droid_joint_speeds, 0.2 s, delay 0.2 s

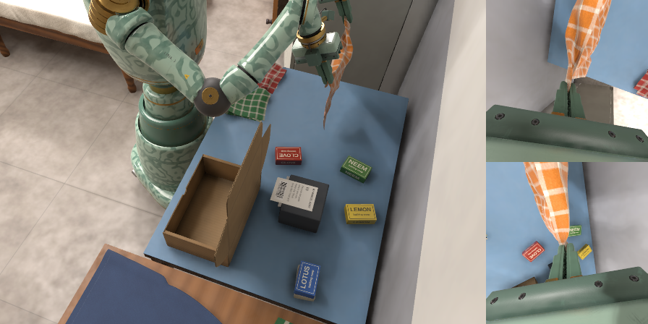R joints 70 19 -50 97 91 -135 13, 575 -114 276, 44 -1 -90, 90 -1 44, 3. L joints 74 20 -52 97 96 -136 14, 574 112 303, 44 0 -90, -90 1 -44, 2. Torso joints 347. Base. Camera 638 -946 1063, -19 53 -83, 94 34 0

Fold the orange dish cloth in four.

[0.11, -0.25, 0.00, -0.64, -0.58, 0.62, -0.63, 0.97, 0.00, -0.11, 0.11, -0.49, -0.58, 0.54, -0.71, 0.97, 0.000, 0.000, 0.000, 0.00]
